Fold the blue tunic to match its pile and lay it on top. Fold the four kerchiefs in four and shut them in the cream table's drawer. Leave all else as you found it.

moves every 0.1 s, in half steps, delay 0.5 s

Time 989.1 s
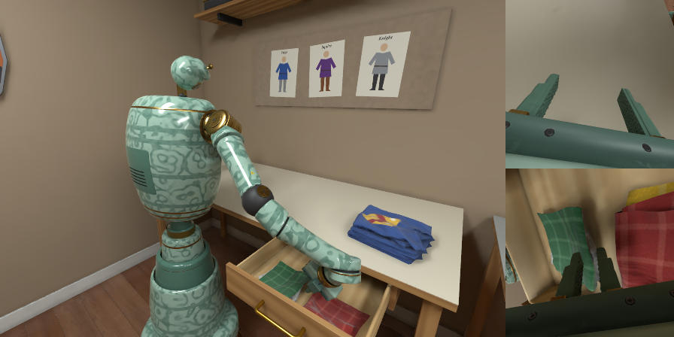C517 R540654412468577556561562450020e502575409 L473602609520582446406500466080e395564613

R494472499492498499516e459492474
R492454497488496496500e446482464
R488442496484494496508
R482444499481494493500
R475452503479496491508
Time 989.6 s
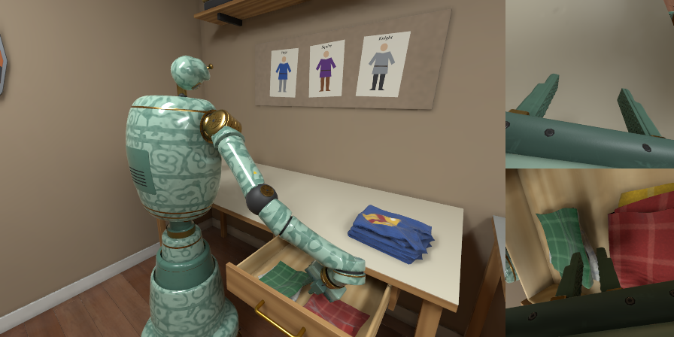C517 R541654411468577555561562450020e503574409 L473602609520582446406500466080e395564613

R467460505475496490500
R463466507471496490507e442446468
R461466507471498488500e454430467
R461466507473498488507e462418470
R460466509473496488500e475418476 Le500498500
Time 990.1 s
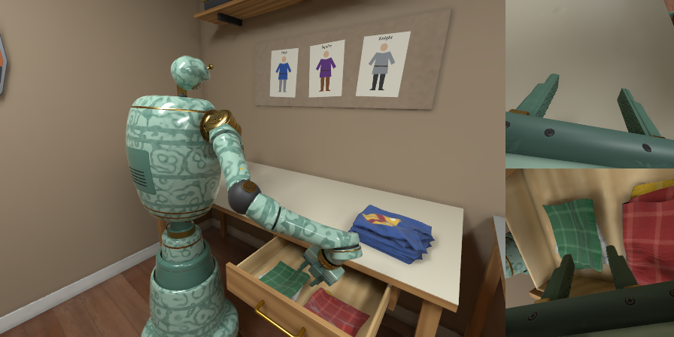C517 R538642410469585543566552445044e489567399 L473602609520582446406500466080e395564613

R463466507473496490504e484420484
R469472506477498493500e493438491
R477480505485498494500e495456495
R490490503
R496496499498500500500
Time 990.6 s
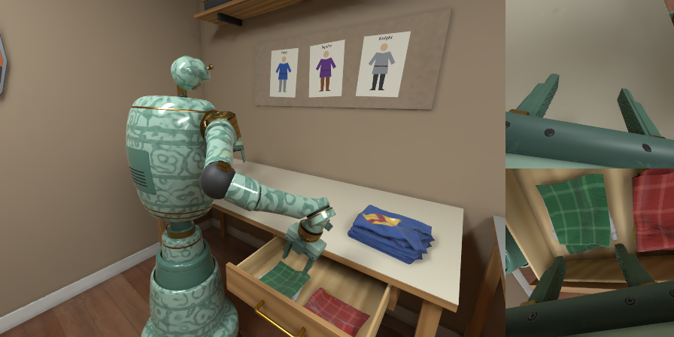C517 R528632412478596517572527436066e475551390 L473602609520582446406500466080e395564613

hold
R500500500
R500500500500500500497
R496502501500506502497
R491506505499512506500e520482499
